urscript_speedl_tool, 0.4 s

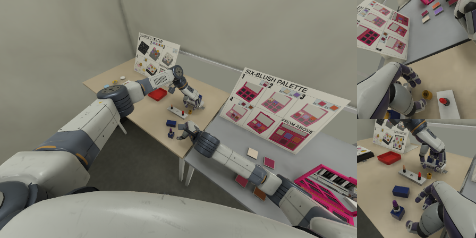R 10 529 323, -55 81 18, 31 0 95, 29, tips 15 16 124, 15 77 125, 7 44 75, -10 40 66, -21 39 59. L 74 532 511, 0 100 0, -95 0 31, 34, tips 15 -22 124, 23 -71 125, 6 -71 125, -10 -40 66, -21 -39 59. Base. Head 9 52. Camera 593, 0 79 62, 100 0 0

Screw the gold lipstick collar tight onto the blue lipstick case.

speedl(in_tool([0.010, -0.011, 0.070, -0.29, 0.42, 0.34]), a=5) # right
rq_move(178) # right
set_thumb([0.000, 0.000, 0.000]) # right
set_index([0.000, 0.000, 0.000]) # right
set_middle([0.000, 0.000, 0.000]) # right
set_ring([0.000, 0.000, 0.000]) # right
set_little([0.000, 0.000, 0.000]) # right
speedl(in_tool([0.000, 0.000, 0.000, 0.00, 0.00, 0.00]), a=5) # left
rq_move(160) # left
set_thumb([-0.002, 0.013, 0.002]) # left
set_index([0.000, -0.007, 0.002]) # left
set_middle([0.000, -0.009, 0.002]) # left
set_ring([0.000, 0.000, 0.003]) # left
set_little([0.000, 0.000, 0.004]) # left
set_base([0.000, 0.000, 0.000])
set_head([0.00, 0.00])
